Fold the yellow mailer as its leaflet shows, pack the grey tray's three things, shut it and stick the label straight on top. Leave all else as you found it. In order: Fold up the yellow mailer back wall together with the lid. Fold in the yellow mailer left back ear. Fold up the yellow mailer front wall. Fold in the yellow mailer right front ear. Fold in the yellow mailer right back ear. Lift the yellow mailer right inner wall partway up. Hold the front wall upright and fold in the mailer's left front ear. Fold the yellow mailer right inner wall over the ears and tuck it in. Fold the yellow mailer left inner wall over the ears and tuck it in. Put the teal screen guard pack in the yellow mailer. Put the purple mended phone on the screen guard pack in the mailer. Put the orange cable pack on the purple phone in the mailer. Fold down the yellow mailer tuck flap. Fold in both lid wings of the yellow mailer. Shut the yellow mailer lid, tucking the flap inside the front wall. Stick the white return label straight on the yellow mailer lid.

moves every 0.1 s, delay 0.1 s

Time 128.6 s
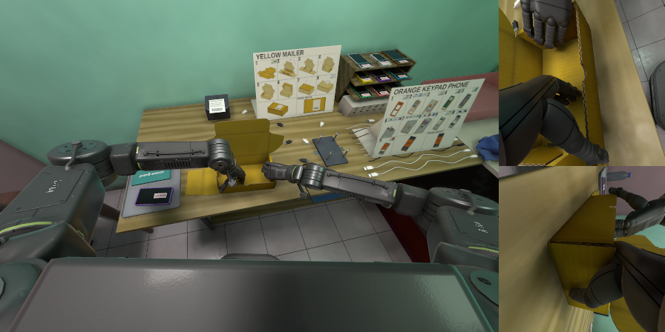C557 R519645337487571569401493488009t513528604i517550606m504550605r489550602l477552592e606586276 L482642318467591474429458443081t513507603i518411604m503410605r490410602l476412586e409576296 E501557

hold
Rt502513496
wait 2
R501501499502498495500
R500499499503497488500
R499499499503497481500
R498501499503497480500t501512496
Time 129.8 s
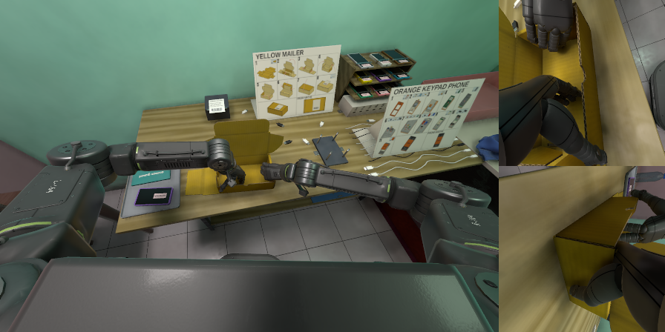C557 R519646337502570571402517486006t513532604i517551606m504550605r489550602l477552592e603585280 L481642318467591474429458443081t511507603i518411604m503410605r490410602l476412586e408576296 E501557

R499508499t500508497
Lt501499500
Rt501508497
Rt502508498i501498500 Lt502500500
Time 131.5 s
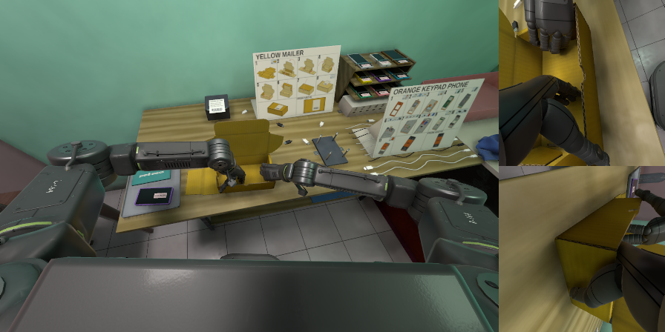C557 R519646337503571570403518485008t512529604i518549605m504550605r489550602l477552592e602585281 L481642318467591474429458443081t513510603i518411604m503410605r490410602l476412586e408576297 E501557

R500497500
R500497499
R500499499502500501500 Lm501500501
R500499498t502505499
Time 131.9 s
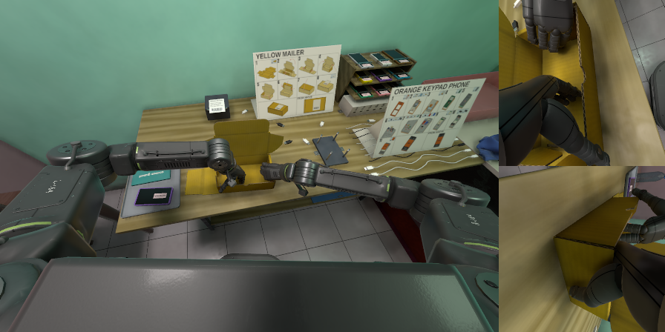C557 R519645337502571571402517486007t513530604i517550606m504550605r489550602l477552592e603585280 L481642318467591474429458443081t513510603i518411604m503410605r490410602l476412586e408575296 E501557

hold
Rt502504499
Rt501504499
Ri500497498
Ri500496498
Rt500503499
Lm500500499
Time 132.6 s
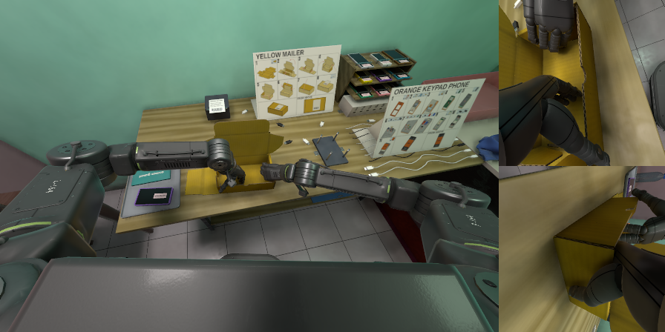C557 R519645337502570571402516486008t514530604i518550605m504550605r489550602l477552592e603585279 L481642318467591474429459443081t513510603i518411604m504410605r490410602l476412586e408576296 E501557

hold
Rt500503499
Rt499503499i500496499
hold
hold
Rt499502499
hold
Rt499502500
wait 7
Rt499502499i499496499
hold
hold
hold
Ri500496499
Rt500502499
hold
hold
R500502500t500501500i500498499m500496500r500495500l500496500 L499481497499499501500t500490501i500507501m500506500r500505500l500503502e497486504
R500504499501501500500t500499500i500499500 L498463496t500484501i500513501m500512500r500510500l500507504e495476506
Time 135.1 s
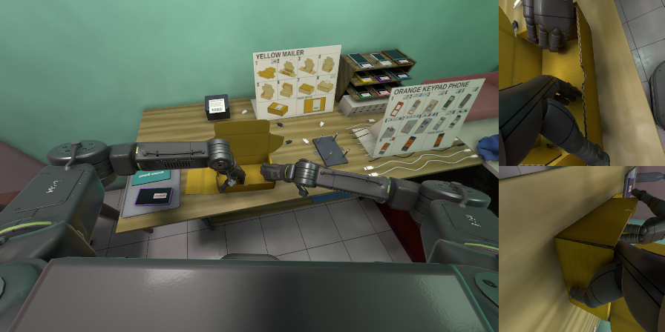C557 R519645337501570571402516486008t513529604i517549605m504550605r489550602l477552592e603585279 L481642318467591474429458443081t513510603i518411604m504410605r490410602l476412586e408575296 E501557

Rm500496500r500494500l500495500 L494448495502497498500t500484501i500514501m500513501r500512500l501509504e487471502
R500503499t500501500m500501500l500496500 L488448495507496495500t499486501i500512500m500513501r500512500l501510504
Rt501513496i500494498m500498499 L478460497515494488500t499494500i500512500m500512500r500512500l500509503
Rt503524490i500488495m500495497r501496498 L467474500523492482500t500495500i500505500m500511500r500512500l500509502
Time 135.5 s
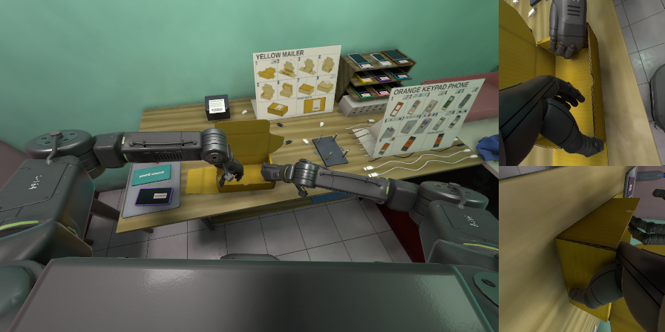C557 R519646337502571571402516487008t513528604i517549606m504548605r489544603l477546592e603586279 L479627317471593477430463439053t513492605i518427605m504425606r490424602l477423591e401566294 E501557

Rt504530485i499485493m500492496 L460485501528491478500t500496500i500505500m500505500r500505500
R500502499i499485493r501495498 L457489501531491477500t500496500m500501500r500504500l500505500
R503502497501502500500l500499500 L457492500532491477500t501483498i500510499m500503499r500502500
R506502495501503500500 L458495499532489477500t500501500i500501500m500501500
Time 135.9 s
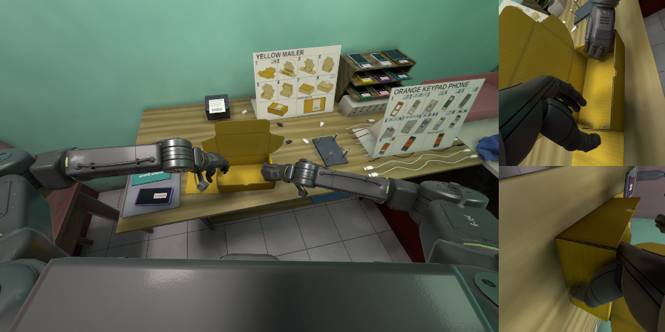C557 R519646337502571571402516487004t513530604i516547605m503546604r490544602l477545592e603586280 L469622318492600502432496427043t513488605i518433605m504433605r490432602l477431592e386566278 E501557

R509502494501505500500 L461502494531487478500t501490498i500506499m500505499
R510502493501505501500r501495497 L464510487530484479500t500507500i500496500m500500501
R510502494501504504500 L468519481527480480500t500504500e491513451
R509502495501503507500 L472526478526478480500
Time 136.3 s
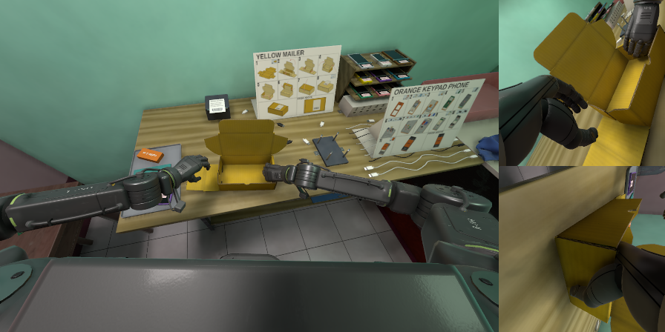C557 R521646336506571570402516491004t513531604i517548605m503546604r489544602l477544592e605587277 L457622319512592538448538424030t513480604i518438605m504436605r490434602l477432592e375566254 E501557

R507502497501501510500 L476534480525478482500m500499500
R506502498501501511500t503528486i500484493r500497499 L479539485524480484500
R504502499501500509500 L484543493521484488500
L488542500517488492500
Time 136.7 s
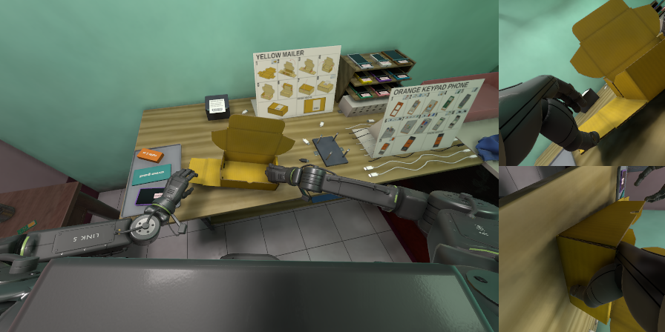C557 R523646335501572570400507494004t513531604i517548605m503546604r490543602l477544592e607587274 L447631314516574566478568430039t513486604i518434605m504434606r490434602l477432592e376575244 E501557

L493531502
hold
hold
Rt502527486r501496498
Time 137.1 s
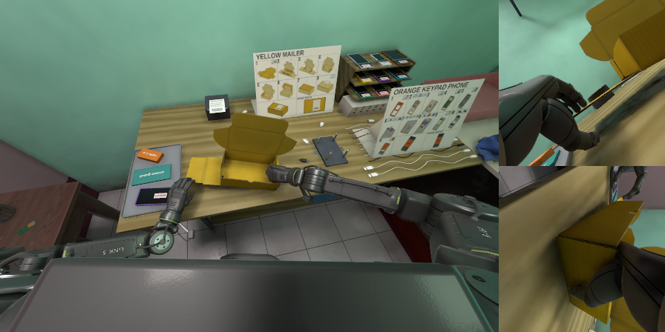C557 R523646335498572570400503494004t513531604i517548605m503546604r489544602l477544592e608587273 L444642315514562578490579439039t513486604i518434605m504434605r490434602l477432592e381587244 E501557

hold
hold
L500500514501501500500
L500501528502502500500
L499501539503503499500m499501499
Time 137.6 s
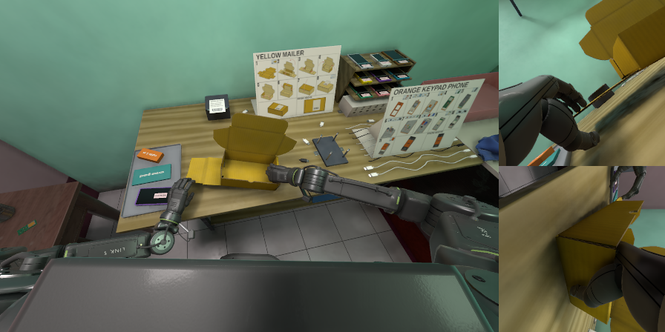C557 R523646335498572570400503494004t513531604i517548605m503546604r489543602l477544592e608587273 L444642317514561578489579440039t513486604i518434605m504434605r490434602l477432592e382588245 E501557

R501502499501500499500 L499501539503504499500
R500503499502500494500 L499500528e505503514
R499504498502499489500
R498505498501499484500 Lm500499500
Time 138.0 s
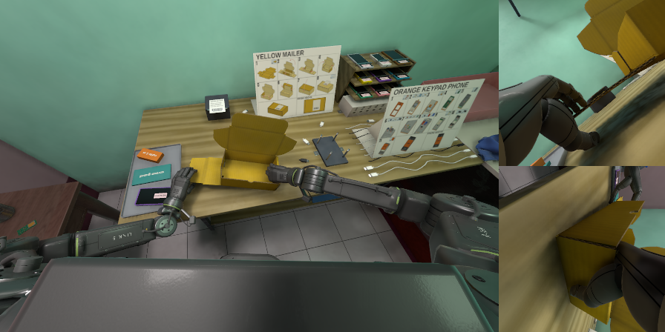C557 R523646335500571570400506494004t513531604i517548605m503546604r489543602l477544592e607587274 L443643329517559579488581442039t513486604i518434605m503435604r490434602l477432592e383589249 E501557

R497505498501499483500 L501500500m501499501
R498505498501500487500
hold
hold
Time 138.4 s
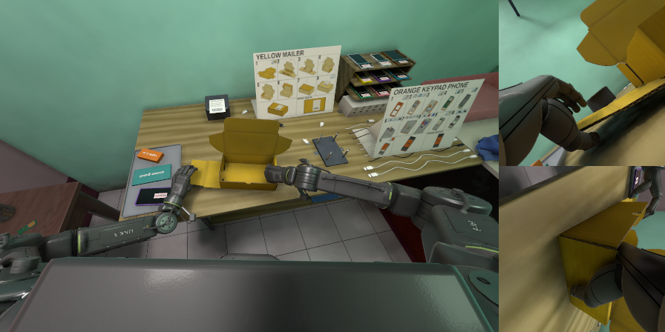C557 R523646335511570570403521493004t513531604i517548605m503546604r489543602l477544592e604587277 L443643329517559579488581442040t513487604i518434605m503434605r490434602l477432592e383589250 E501557

hold
Lt500500501
hold
L501491501499501500500t500506501i500494501m500495500r500494500l500495500
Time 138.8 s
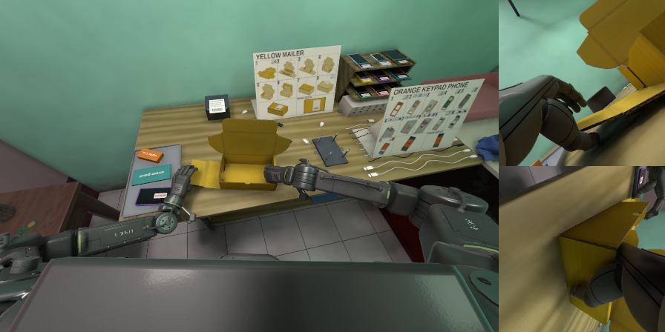C557 R522646335512570570403523493004t513531604i517548605m503546604r489543602l477544592e604587278 L443643329517559579488581443041t513488605i518434605m504434605r490434602l477432592e383589250 E501557

Rt501527486r500498499 L503478502498503501500t500509500i500493500m500493500r500493500
L508464504496505502500t500509499
L517454504494507502500t500506499r500497500
L528451504492507502500l500499500
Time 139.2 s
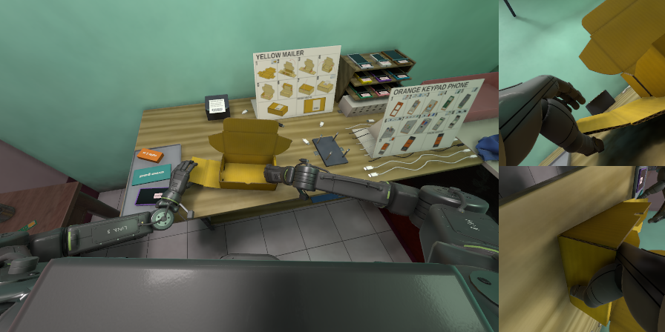C557 R523646335512570570403523493004t513531604i517548605m503546604r489543602l477544592e603587278 L445636330519561577485579441057t513497605i518428605m504428605r490427602l477427592e381586250 E501557

L537453503491508502500
L544460502492508503500t499499500
L547469501493508503500t500497500l500499500e507502522
L548478501494507503500t500496500
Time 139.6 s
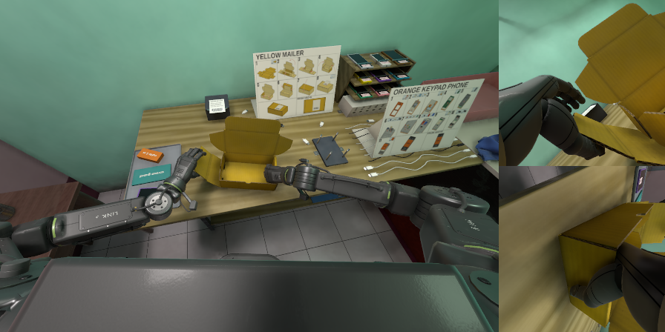C557 R523646335512570570403523493004t513531604i516549605m503546604r489543602l477544592e604587278 L459620331524570568476572434059t512499604i518427605m504427605r490427602l477426592e380581254 E501557

L547485501494506502500
L539491500495504502500t500496501
L524495499t501495501
L502500500497501501500
